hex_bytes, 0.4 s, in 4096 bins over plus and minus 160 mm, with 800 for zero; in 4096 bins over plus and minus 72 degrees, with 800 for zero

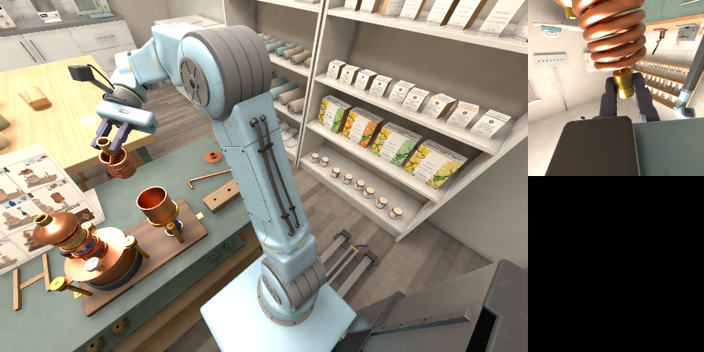R -323 253 309, -18 34 -92, 97 22 -11, 21. Base. Camera 644, 0 75 66, 100 0 0

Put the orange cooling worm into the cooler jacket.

A998E18477F270A93EFFF800800800
